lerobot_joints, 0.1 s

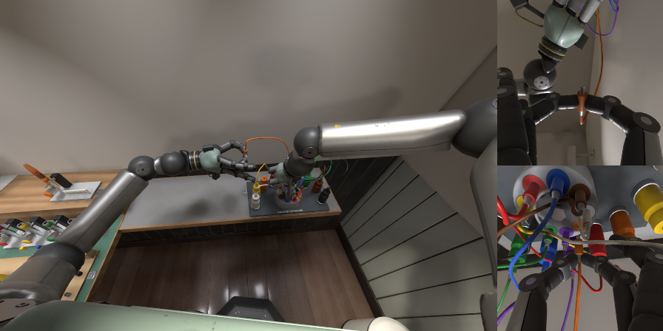R joints 103 27 -115 111 -63 -25 78, 587 -99 976, 49 2 -87, -6 100 -1, 1, tips 0 -11 145, 23 44 147, 0 8 146, -23 46 147. L joints 23 43 -22 112 -41 23 -40, 538 45 1146, 24 -97 4, 97 24 4, 4, tips 0 14 128, 23 -88 141, 0 -8 129, -23 -78 145. Torso joints 784. Base. Camera 135 8 1511, 69 6 -72, 8 -100 0
{"right_j1.pos": 103.0, "right_j2.pos": 26.5, "right_j3.pos": -114.9, "right_j4.pos": 110.6, "right_j5.pos": -62.5, "right_j6.pos": -24.7, "right_j7.pos": 77.7, "right_grip.pos": 1, "right_thumb_x.pos": 0.0, "right_thumb_y.pos": -11.4, "right_thumb_z.pos": 145.5, "right_index_x.pos": 23.0, "right_index_y.pos": 44.0, "right_index_z.pos": 146.5, "right_middle_x.pos": 0.0, "right_middle_y.pos": 7.8, "right_middle_z.pos": 146.2, "right_ring_x.pos": -23.0, "right_ring_y.pos": 46.3, "right_ring_z.pos": 146.5, "left_j1.pos": 23.3, "left_j2.pos": 42.8, "left_j3.pos": -22.4, "left_j4.pos": 111.7, "left_j5.pos": -41.1, "left_j6.pos": 22.9, "left_j7.pos": -40.2, "left_grip.pos": 3, "left_thumb_x.pos": 0.0, "left_thumb_y.pos": 13.6, "left_thumb_z.pos": 128.0, "left_index_x.pos": 23.0, "left_index_y.pos": -87.6, "left_index_z.pos": 141.0, "left_middle_x.pos": 0.0, "left_middle_y.pos": -8.1, "left_middle_z.pos": 129.5, "left_ring_x.pos": -23.0, "left_ring_y.pos": -77.7, "left_ring_z.pos": 144.8, "t1.pos": 783.7, "forward.pos": 0.0, "left.pos": 0.0, "turn_left.pos": 0.0}

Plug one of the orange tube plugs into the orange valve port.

{"right_j1.pos": 102.8, "right_j2.pos": 26.9, "right_j3.pos": -115.2, "right_j4.pos": 111.1, "right_j5.pos": -61.7, "right_j6.pos": -25.5, "right_j7.pos": 76.5, "right_grip.pos": 0, "right_thumb_x.pos": 0.0, "right_thumb_y.pos": -2.5, "right_thumb_z.pos": 142.2, "right_index_x.pos": 23.0, "right_index_y.pos": 44.3, "right_index_z.pos": 146.6, "right_middle_x.pos": 0.0, "right_middle_y.pos": -7.6, "right_middle_z.pos": 139.0, "right_ring_x.pos": -23.0, "right_ring_y.pos": 46.0, "right_ring_z.pos": 146.5, "left_j1.pos": 23.3, "left_j2.pos": 42.8, "left_j3.pos": -22.4, "left_j4.pos": 111.7, "left_j5.pos": -41.1, "left_j6.pos": 22.9, "left_j7.pos": -40.2, "left_grip.pos": 0, "left_thumb_x.pos": 0.0, "left_thumb_y.pos": -1.4, "left_thumb_z.pos": 119.3, "left_index_x.pos": 23.0, "left_index_y.pos": -89.1, "left_index_z.pos": 140.3, "left_middle_x.pos": 0.0, "left_middle_y.pos": 17.9, "left_middle_z.pos": 106.4, "left_ring_x.pos": -23.0, "left_ring_y.pos": -78.5, "left_ring_z.pos": 144.8, "t1.pos": 783.7, "forward.pos": 0.1, "left.pos": 0.0, "turn_left.pos": 0.0}
